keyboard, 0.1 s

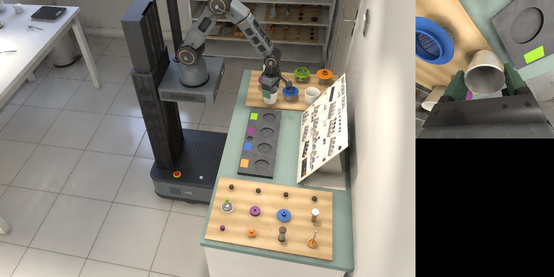R 216 1173 1382, 0 100 0, -60 0 -80, 71. Base. Camera 1268, -6 73 68, 100 8 0

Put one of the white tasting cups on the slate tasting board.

> a4 r2 s22 e1 x4
